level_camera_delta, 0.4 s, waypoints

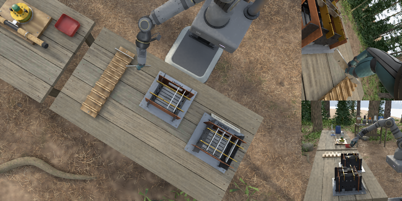R -59 952 315, -30 94 -15, 0 -15 -99, 0, tips 13 35 104, 18 43 106, 7 44 105. Base. Camera 1919, 0 99 14, 100 0 0

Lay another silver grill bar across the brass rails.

R549496455499460499500t503524488i498483491m497492496 B500500500
